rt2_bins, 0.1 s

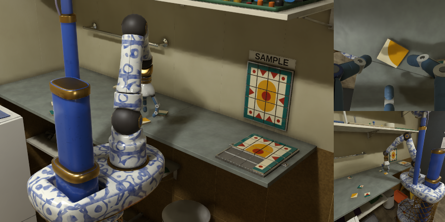R 354 246 53, 0 -2 -100, 99 -12 0, 68, tips 0 -42 147, 36 21 147, -36 21 146. Base. Camera -816 -1154 838, 63 67 -39, 73 -68 1

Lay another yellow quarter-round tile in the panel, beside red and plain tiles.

0 128 130 128 128 128 128 133 128 128 128 128 128 128 128 128 128 128 128 128
